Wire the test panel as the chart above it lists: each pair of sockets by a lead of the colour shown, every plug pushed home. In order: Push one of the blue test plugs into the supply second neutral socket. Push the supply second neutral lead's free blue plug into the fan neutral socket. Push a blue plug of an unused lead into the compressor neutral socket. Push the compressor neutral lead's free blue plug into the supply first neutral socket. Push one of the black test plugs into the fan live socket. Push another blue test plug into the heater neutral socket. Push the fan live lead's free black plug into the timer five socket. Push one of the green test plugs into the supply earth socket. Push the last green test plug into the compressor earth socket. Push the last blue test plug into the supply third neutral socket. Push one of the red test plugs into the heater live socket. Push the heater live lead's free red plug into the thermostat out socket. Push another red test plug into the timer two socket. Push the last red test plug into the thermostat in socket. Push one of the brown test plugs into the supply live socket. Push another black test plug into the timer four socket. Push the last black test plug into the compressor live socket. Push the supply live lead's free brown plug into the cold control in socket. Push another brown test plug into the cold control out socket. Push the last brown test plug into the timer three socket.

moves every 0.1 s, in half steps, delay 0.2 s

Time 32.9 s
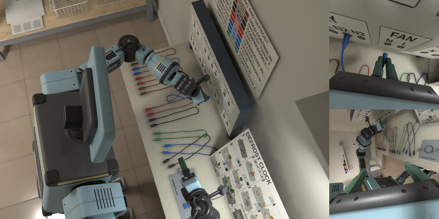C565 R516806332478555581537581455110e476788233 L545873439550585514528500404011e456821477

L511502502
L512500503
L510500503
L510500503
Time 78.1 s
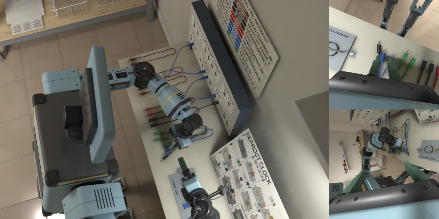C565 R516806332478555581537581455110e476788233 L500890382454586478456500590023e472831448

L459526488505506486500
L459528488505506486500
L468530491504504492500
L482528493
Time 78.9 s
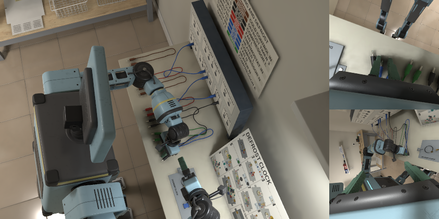C565 R516805332478555581537581455110e476787233 L490900377463592485461500592020e470834449

L506500508
L510498510
L513498508
L516500508
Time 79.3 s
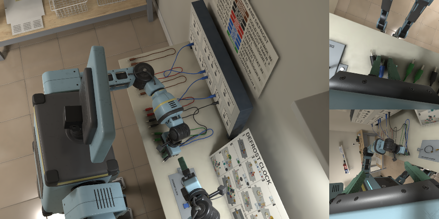C565 R516806332478555581537581455110e476788233 L491900378463591484461500592020e470834449

L516500505
L516500505
L515500506
L515500506
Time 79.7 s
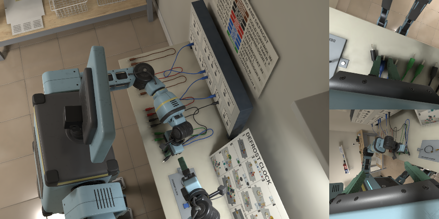C565 R516806332478555581537581455110e476787233 L495900379463591484461500592020e471834448

L516500505
L516500505
L512504506
L506508505
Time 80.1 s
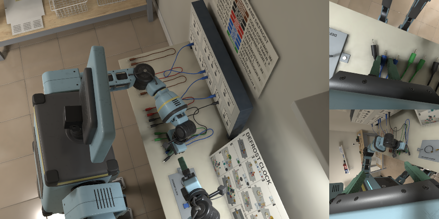C565 R516806332478555581537581455110e476787233 L498900381463591484461500592020e471834447

hold
hold
hold
L501504502502500499480
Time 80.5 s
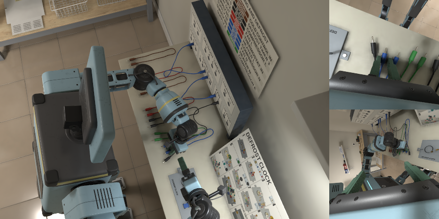C565 R516805332478555581537581455110e476787233 L499900381463591484461500592020e471834447

L501502502
hold
hold
hold
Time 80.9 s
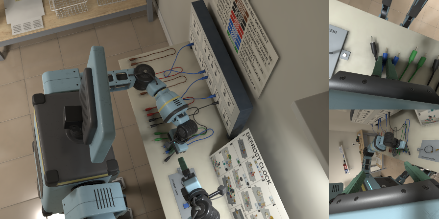C565 R516806332478555581537581455110e476788233 L499900381463592485461499592012e471834447

hold
L500492500
L501482502500498500500
L508468504498488501500
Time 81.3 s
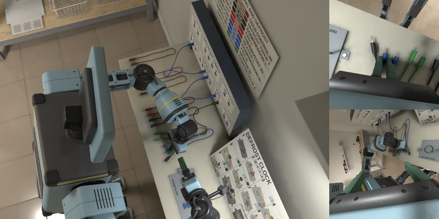C565 R516806332478555581537581455110e476788233 L499900381463592485461499592012e471834447

L516460508498474501500
L528464511498454501500e494480532
L539472516498438504500
L546476521498428504500
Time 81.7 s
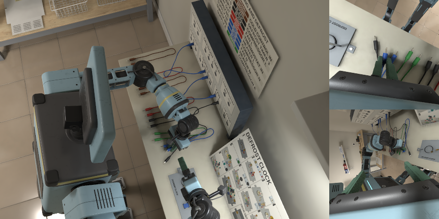C565 R516806332478555581537581455110e476788233 L503892383467591477443500582012e470830452

L548478521497424502500
L548480521496424501500e480490543
L547478522496426501500
L547478522496426501500
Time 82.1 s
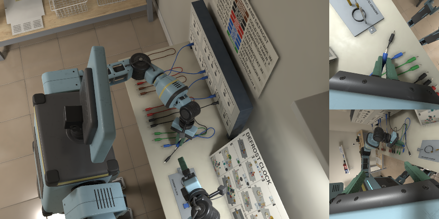C565 R516805332478555581537581455110e476788233 L513887388483590460408500538012e466829461

L546480521497424502500
L547478522496424501500e486482528
L547478522497424500500e488476524
L546480521497424500500e493478518
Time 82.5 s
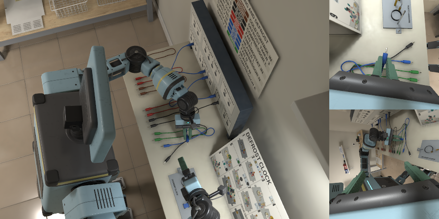C565 R516806332478555581537581455110e476788233 L524882393508589455402500482012e462826468

L545480524496424498500e496480511
L544480525496424498500e499480506
L545476526496422498500
L542480526497422500500
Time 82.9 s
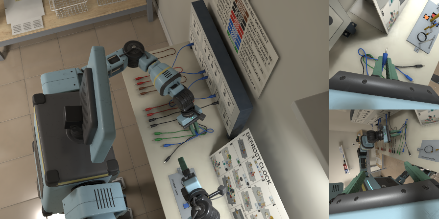C565 R516805332478555581537581455110e476788233 L534877398534587465428500431012e461821471

L543474528499422498500
L542476529499424498500
L540478530499424496500
L538482527499430496500e524486462
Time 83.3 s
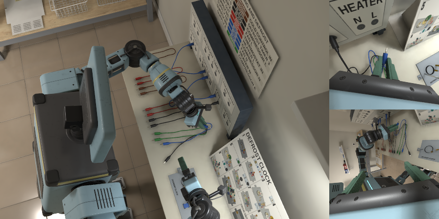C565 R516805332478555581537581455110e476788233 L543873405549587489478500402012e464818467

L535490524500438497500
L529504518500456500500
L522520513500476500500
L516522508
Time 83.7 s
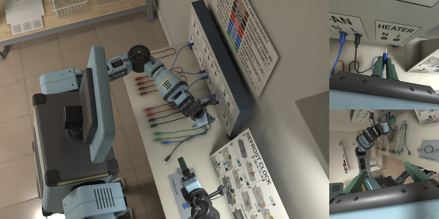C565 R516806332478555581537581455110e476788233 L551870410551585512523500403012e469817458

L510516503499498498500
L503508500
hold
L500500500
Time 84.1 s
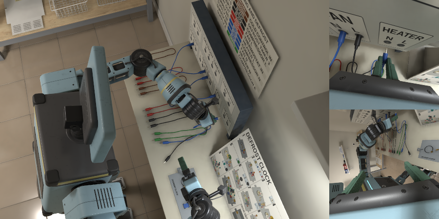C565 R516806332478555581537581455110e476788233 L553874411551585514527499404012e470819457

hold
hold
hold
L503500500501500504500
L507500502499500508500
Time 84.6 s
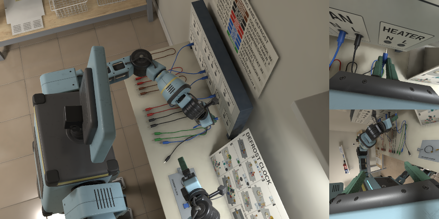C565 R516806332478555581537581455110e476788233 L553874411551585514527499404012e470819457

L510498503497500510500
L508498504497500510500
L508498504499500508500
L510500503498500507500
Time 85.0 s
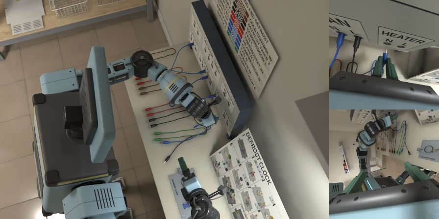C565 R516806332478555581537581455110e476788233 L555874412545589512527500404012e471819454

L508500501498500504500
L510500503500500503500
L510500503
L511500502
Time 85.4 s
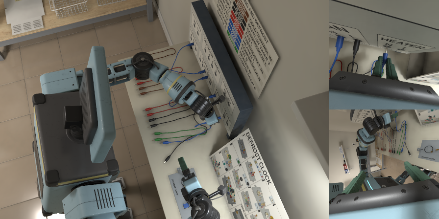C565 R516806332478555581537581455110e476788233 L557874412541590511527500404012e472819452

L515500504
L519500506
L523500508
L529500508
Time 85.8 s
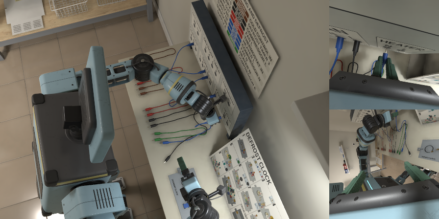C565 R515805332478555581537581455110e476788233 L557874412539591511527500404012e473819450

L506502501500500497500
hold
hold
hold
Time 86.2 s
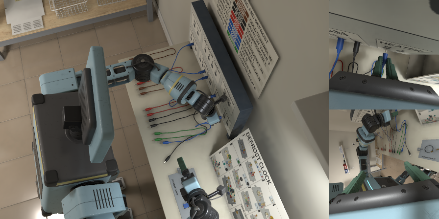C565 R516806332478555581537581455110e476788233 L557873412539591512528500404012e473819450

hold
hold
L499502498500502497500
L496502498
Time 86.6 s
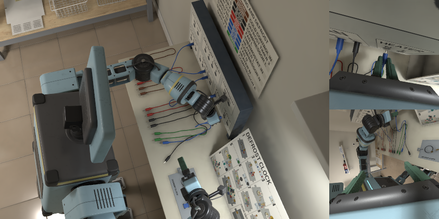C565 R516805332478555581537581455110e476788233 L558873413540591512528500404012e473819450

L496502498499500498500
hold
hold
hold
